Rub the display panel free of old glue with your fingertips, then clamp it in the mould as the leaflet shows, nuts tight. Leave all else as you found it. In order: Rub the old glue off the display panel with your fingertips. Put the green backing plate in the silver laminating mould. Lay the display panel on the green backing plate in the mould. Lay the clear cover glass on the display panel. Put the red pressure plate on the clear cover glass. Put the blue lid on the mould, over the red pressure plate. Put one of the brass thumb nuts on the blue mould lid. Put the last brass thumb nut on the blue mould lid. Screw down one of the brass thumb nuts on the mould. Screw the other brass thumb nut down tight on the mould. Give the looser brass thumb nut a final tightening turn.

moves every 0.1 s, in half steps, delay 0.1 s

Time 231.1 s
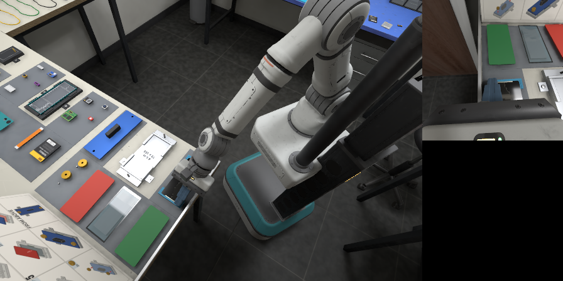C558 R489670296458575449415489552000e564555358

R472506516
R462506521
R459508525
R457508524
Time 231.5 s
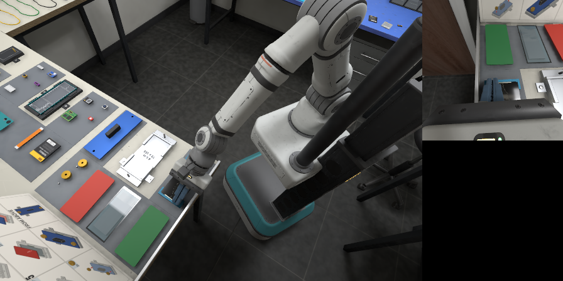C558 R486670298460575448415490551001e562556359

R456506526
R457506522
R479506508
R504506495
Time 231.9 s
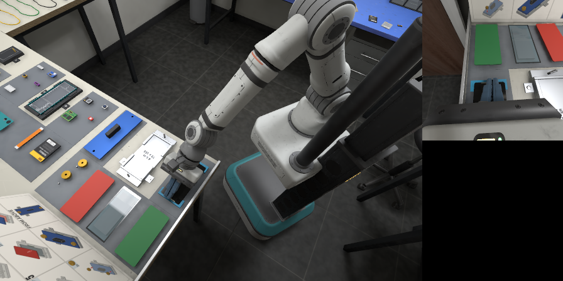C558 R479670302460575448415490551002e559558361

R519506485
R530506478
R534506477
R534508477
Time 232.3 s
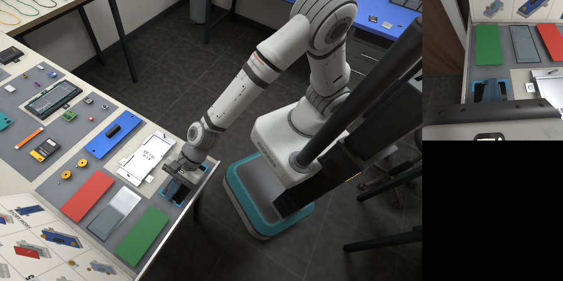C558 R481670301459575449415489552000e561557360

R534508477
R534508479
R523508486
R511508493
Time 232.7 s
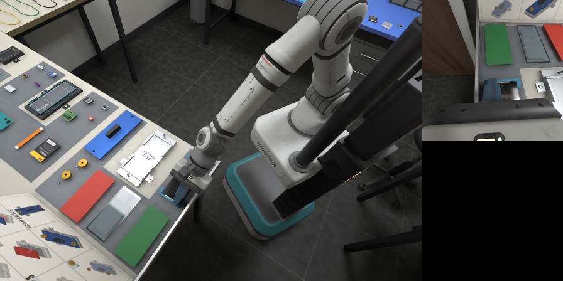C558 R487670297458575449415489552000e564555358

hold
hold
R492506506
R477506514
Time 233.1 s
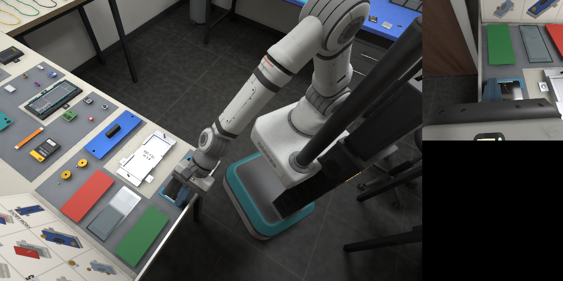C558 R488670296458575449415489552000e564555358

R466508521
R461508523
R461508523
R459508523
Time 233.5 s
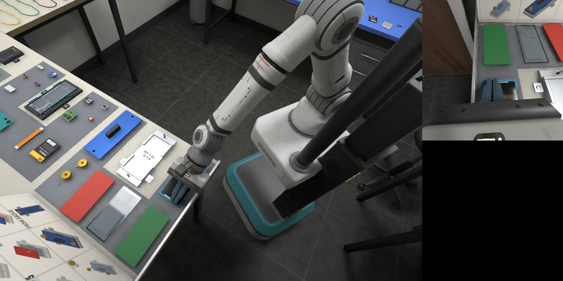C558 R484670299460575447415490551002e561556360

R462508521
R467508519
R486506506
R507506492
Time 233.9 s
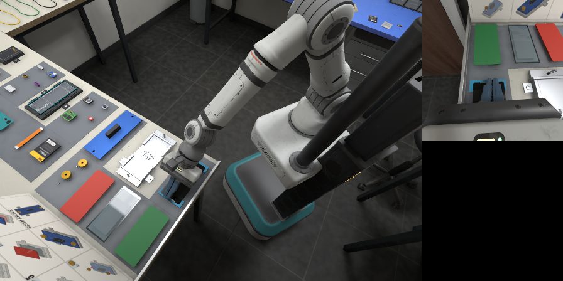C558 R479670302460575447414491551001e559558361

R523506482
R533506477
R537508476
R539508475
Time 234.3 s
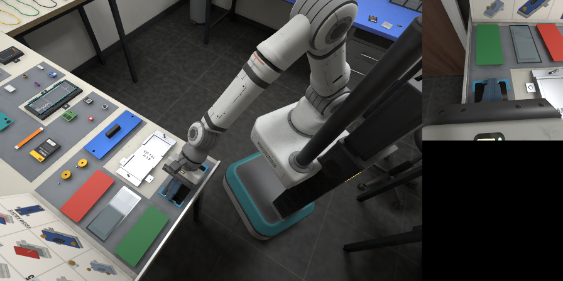C558 R482670300459575449415489552000e561557360

R541508475
R539508477
R513508492
R487508507
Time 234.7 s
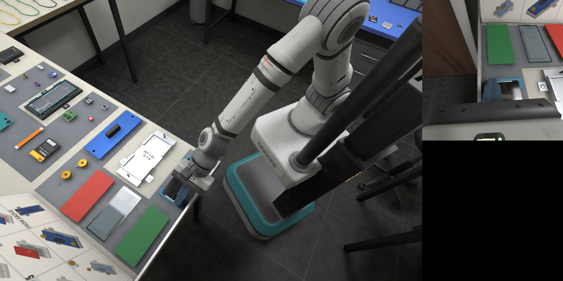C558 R489670296458575449415489552000e564555358

R469506518
R461506523
R459508525
R457508524
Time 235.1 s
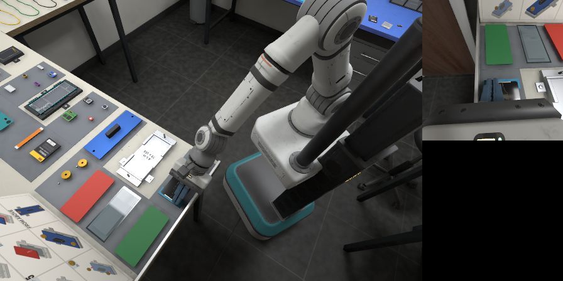C558 R486670298460575448415490551002e562556359

R455508523
R458506520
R481508507
R507508492
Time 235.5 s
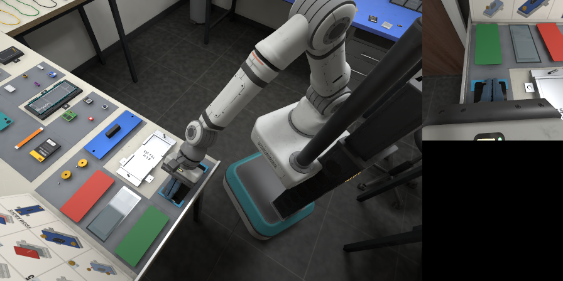C558 R479670302460575448414491551002e559558361

R525506481
R535506475
R538508474
R539508475
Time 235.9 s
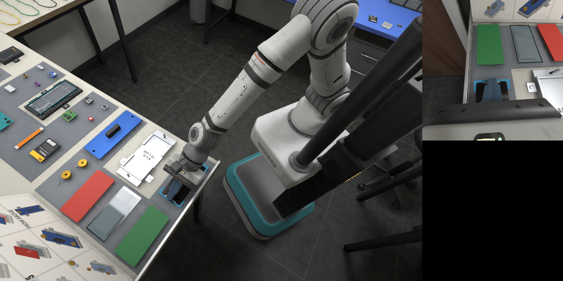C558 R482670300459575449415489552000e561557360

R539508475
R534508479
R514508494
R493508510
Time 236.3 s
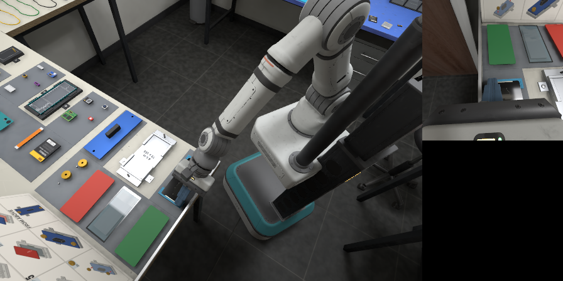C558 R489670296458575449415489552000e564555358

R478506522
R469506530
R464508533
R463506532
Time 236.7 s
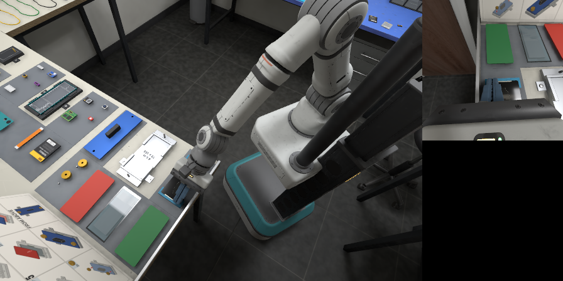C558 R486670298460575448415490551002e563556359

R462506534
R460506533
R462506534
R464506533
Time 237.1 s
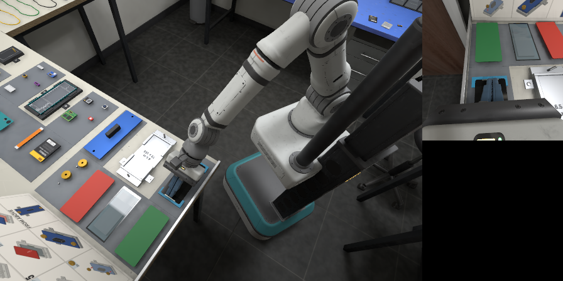C558 R481670304460575447415490551002e560557362

R482506517
R506506500
R523506488
R533506481
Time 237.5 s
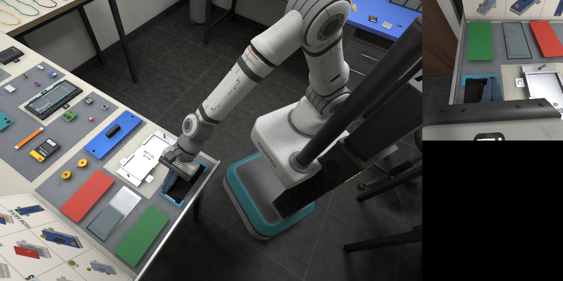C558 R477670307459575448415490552000e558557364

R534506477
R536506478
R536508478
R536508478
